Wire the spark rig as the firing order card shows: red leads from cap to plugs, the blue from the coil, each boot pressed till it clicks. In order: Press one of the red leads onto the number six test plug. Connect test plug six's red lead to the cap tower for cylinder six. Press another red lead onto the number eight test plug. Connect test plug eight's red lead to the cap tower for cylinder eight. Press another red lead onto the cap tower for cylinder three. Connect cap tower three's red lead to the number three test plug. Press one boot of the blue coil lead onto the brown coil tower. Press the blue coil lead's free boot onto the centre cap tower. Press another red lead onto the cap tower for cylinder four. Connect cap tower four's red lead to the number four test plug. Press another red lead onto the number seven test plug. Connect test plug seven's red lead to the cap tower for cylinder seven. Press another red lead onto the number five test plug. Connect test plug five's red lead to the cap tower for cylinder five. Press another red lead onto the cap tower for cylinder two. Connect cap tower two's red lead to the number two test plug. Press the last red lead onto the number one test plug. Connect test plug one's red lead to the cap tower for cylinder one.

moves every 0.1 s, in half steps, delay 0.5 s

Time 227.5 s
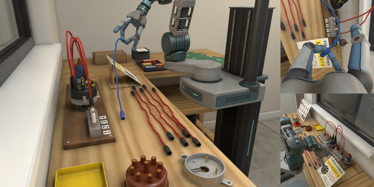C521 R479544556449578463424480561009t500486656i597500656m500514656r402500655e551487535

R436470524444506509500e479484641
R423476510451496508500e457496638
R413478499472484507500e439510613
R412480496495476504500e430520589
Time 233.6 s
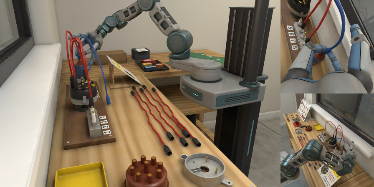C521 R422560549449547428418499557009t500486656i597500656m500514656r402500655e510500586

R502496495508532489500t500499500m500499500
R504494494511546486500t500498500m500502500
R502494490512552483500t500498500m500502499
R502494490512554483500m500501499
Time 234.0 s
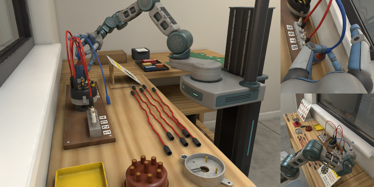C521 R422560549449547428418499557009t500486656i597500656m500514656r402500655e510501587

R503494492512554483500
R501496493513550485500
R500496496510542489500
R501496497505526493500
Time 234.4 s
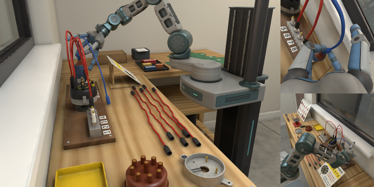C521 R422560548437555444435502576013t500484656i597500656m500516657r402500655e519493579

R500498500503512496500
Ri502500499r498500499
hold
hold
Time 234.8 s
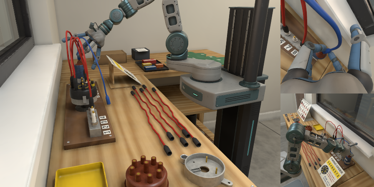C521 R422559548429565474466501594015t500483656i597500656m500517656r402500655e531485564

R499498498
Rt500496502i526500482m500498502r475500483
R497500499
Rt500497501m500497501
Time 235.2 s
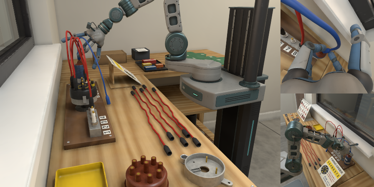C521 R422559548428567481474500597015t500483656i598500656m500517656r402500655e533484559

R500500500m500495500
Rm500494500
Rt500504499i500500501m500494497r500500501
Rt500514493i495500504m500480487r503500503
Rt500523487i493500506m500467474r507500506
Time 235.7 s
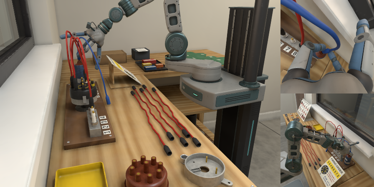C521 R422559548428567481474500597017t500480657i617500644m500516658r383500644e533484559

R501500497t500527481i493500506m500459463
R501504497t500526482i493500505m500460465r507500505
R501510497t500526483i493500505r507500505
R501516497i493500505m500460465r507500505
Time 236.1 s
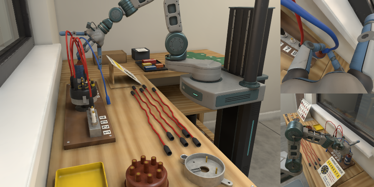C521 R422559548428567481474500597014t500480657i624500638m500513658r376500638e533484559

R501522497i493500505r507500505
R501526497i493500505r507500505
R504528498i493500504r507500504
R501528497r507500504
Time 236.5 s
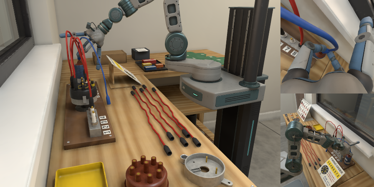C521 R421559548428567481474500597008t500484655i616500645m500511656r383500644e533484559

R503526496t500526483r506500503
Ri496500502r506500503
hold
Ri496500502r504500502
